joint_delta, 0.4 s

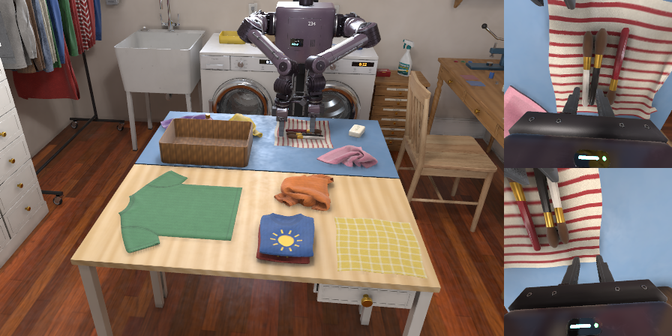R joints 98 7 -123 60 -66 22 56, 595 -80 57, 0 0 -100, 100 0 0, 31. L joints 97 12 -114 75 -70 12 63, 541 55 58, 0 0 -100, -100 0 0, 30. Torso joints 704. Base. Camera 2268 -43 870, -85 -8 -51, -10 99 0

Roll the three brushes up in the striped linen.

R478455496446502508500500 L487476474391507533428500
